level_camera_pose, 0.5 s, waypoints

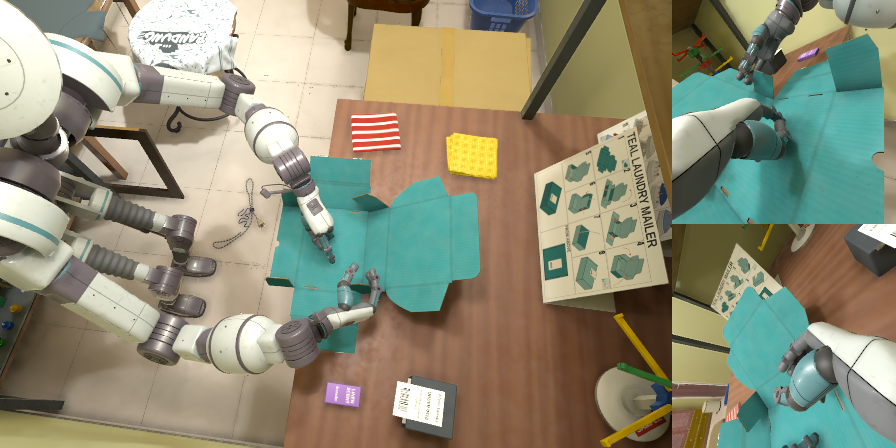R 34 996 320, 19 18 96, 86 44 -26, 29, tips 21 34 153, 30 82 155, 7 85 155. L -83 1117 471, 6 99 -11, -61 13 78, 0, tips 44 -96 117, 40 -136 150, 8 -50 80. Base. Camera 1881, -3 91 42, 100 3 0
R509749330519518596586544474029t500500500i500500500m500500500 L479779368506599489439513578000t500500500i500500500m500500500 B500500500

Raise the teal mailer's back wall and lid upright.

R492752333520516597589538475026m497494498 L479782368504600494439507579000i499506502
